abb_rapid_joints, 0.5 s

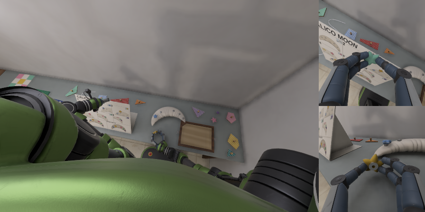R joints -56 -13 51 150 -48 -65, 287 83 37, 78 60 -18, 61 -79 0, 27, tips 0 -19 145, 12 30 146, -12 20 147. L joints 62 -11 131 63 -110 70, 368 436 332, 57 15 -81, 40 -91 11, 14, tips 0 16 145, 12 -15 146, -12 -15 146. Torso joints 761. Base. Head 11 64. Camera 92 13 985, 43 8 -90, 19 -98 0
T_ROB_R: MoveAbsJ [-55.9,-12.7,50.7,149.6,-47.9,-65.1], vmax, fine, tool0;
T_ROB_R: g_MoveTo 27.2;
T_ROB_R: Set_thumb [0.0,-18.9,145.2];
T_ROB_R: Set_index [11.5,30.3,146.4];
T_ROB_R: Set_middle [-11.5,20.4,146.9];
T_ROB_L: MoveAbsJ [61.8,-11.4,131.3,62.5,-110.3,69.5], vmax, fine, tool0;
T_ROB_L: g_MoveTo 14.0;
T_ROB_L: Set_thumb [0.0,16.3,145.2];
T_ROB_L: Set_index [11.5,-15.0,146.3];
T_ROB_L: Set_middle [-11.5,-14.6,146.2];
Set_torso [760.6];
Set_base [0.0,0.0,0.0];
Set_head [11.1,64.1];

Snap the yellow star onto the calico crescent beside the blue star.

T_ROB_R: MoveAbsJ [-55.4,-7.6,40.2,151.8,-54.3,-69.9], vmax, fine, tool0;
T_ROB_R: g_MoveTo 12.7;
T_ROB_R: Set_thumb [0.0,-14.2,143.9];
T_ROB_R: Set_index [11.5,29.8,146.2];
T_ROB_R: Set_middle [-11.5,12.6,144.8];
T_ROB_L: g_MoveTo 0.0;
T_ROB_L: Set_thumb [0.0,3.1,140.1];
T_ROB_L: Set_index [11.5,-1.2,140.5];
T_ROB_L: Set_middle [-11.5,-2.8,141.4];
